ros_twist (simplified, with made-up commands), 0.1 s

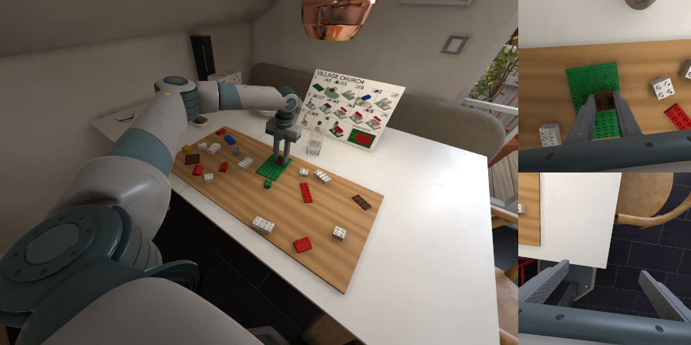R 420 -310 331, 0 0 -100, 0 -100 0, 128. L 680 381 45, 0 0 -100, 10 -99 0, 31. Base. Head 38 43. Camera 120 51 576, 57 45 -69, 62 -78 0

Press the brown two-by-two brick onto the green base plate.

right_twist: {linear: {x: 0.000, y: 0.000, z: 0.000}, angular: {x: 0.00, y: 0.00, z: 0.00}}
right_gripper: {position: 0.128}
left_twist: {linear: {x: 0.000, y: -0.002, z: -0.013}, angular: {x: 0.00, y: 0.00, z: 0.00}}
left_gripper: {position: 0.021}
cmd_vel: {linear: {x: 0.000, y: 0.000}, angular: {z: 0.00}}
head: {pan: 0.00, tilt: 0.00}
